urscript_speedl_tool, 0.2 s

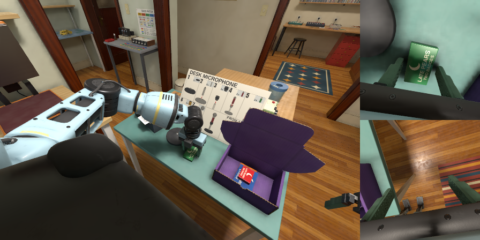R 476 451 101, 12 98 17, 80 1 -60, 108. L 55 555 396, 2 100 0, 85 -2 -52, 65. Base. Head 37 42. Camera 1378, 0 67 74, 100 0 0

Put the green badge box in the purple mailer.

speedl(in_tool([0.000, 0.000, 0.000, 0.00, 0.00, 0.00]), a=5) # right
rq_move(5) # right
speedl(in_tool([-0.001, -0.001, 0.029, 0.00, 0.00, 0.00]), a=5) # left
rq_move(105) # left
set_base([0.000, 0.000, 0.00])
set_head([0.00, 0.00])
